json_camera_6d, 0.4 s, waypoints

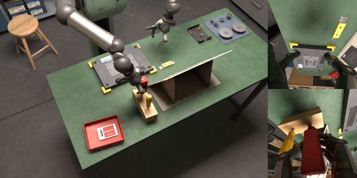R 45 -17 1210, 41 40 82, -18 -84 51, 37, tips 0 -27 144, 23 24 146, 0 28 147, -23 20 145. L 142 -304 1433, -31 63 71, 47 75 -46, 66, tips 0 42 141, 23 -103 129, 0 -41 143, -23 -103 129. Base. Camera 1183, 1 -53 -85
{"right": {"position": [0.045, -0.017, 1.210], "rotation": [-0.894, 0.353, 0.275, -0.178, -0.844, 0.505], "gripper": 0.037, "thumb": [0.000, -0.027, 0.144], "index": [0.023, 0.024, 0.146], "middle": [0.000, 0.028, 0.147], "ring": [-0.023, 0.020, 0.145]}, "left": {"position": [0.142, -0.304, 1.433], "rotation": [0.824, -0.188, 0.534, 0.471, 0.752, -0.462], "gripper": 0.066, "thumb": [0.000, 0.042, 0.141], "index": [0.023, -0.103, 0.129], "middle": [0.000, -0.041, 0.143], "ring": [-0.023, -0.103, 0.129]}, "base": [0.000, 0.000, 0.000]}

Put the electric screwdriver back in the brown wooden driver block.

{"right": {"position": [0.045, -0.016, 1.212], "rotation": [-0.889, 0.363, 0.279, -0.186, -0.843, 0.506], "gripper": 0.036, "thumb": [0.000, -0.028, 0.144], "index": [0.023, 0.024, 0.146], "middle": [0.000, 0.028, 0.147], "ring": [-0.023, 0.020, 0.145]}, "left": {"position": [0.142, -0.305, 1.433], "rotation": [0.823, -0.185, 0.536, 0.471, 0.751, -0.463], "gripper": 0.066, "thumb": [0.000, 0.043, 0.141], "index": [0.023, -0.102, 0.129], "middle": [0.000, -0.041, 0.143], "ring": [-0.023, -0.103, 0.129]}, "base": [0.000, 0.000, 0.001]}
